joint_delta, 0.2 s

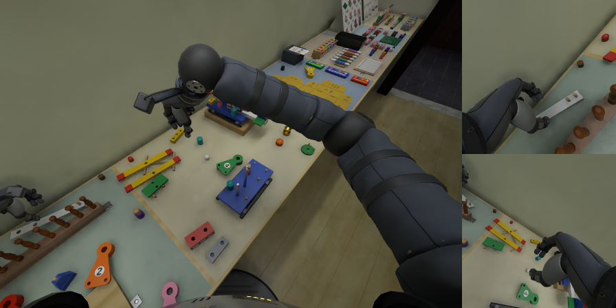R joints 77 5 -67 98 54 -86 40, 491 130 273, 0 0 -100, 73 68 0, 33, tips 15 23 124, 24 71 125, 7 71 125, -10 41 66, -21 39 59. L joints 62 109 -97 113 42 -31 68, 344 580 85, 0 -1 -100, -86 -51 0, 41, tips 15 -19 125, 24 -75 126, 7 -76 126, -10 -40 66, -22 -39 60. Torso joints 678. Base. Head 0 52. Camera 126 0 623, 62 0 -78, 0 -100 0

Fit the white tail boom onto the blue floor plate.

R500501500500500500500501t500500500i500499500m500500500r500500500l500500500 L509479459476442514553501t500500500i500500500m500500500r500500499l500500500 B500500500 E500499
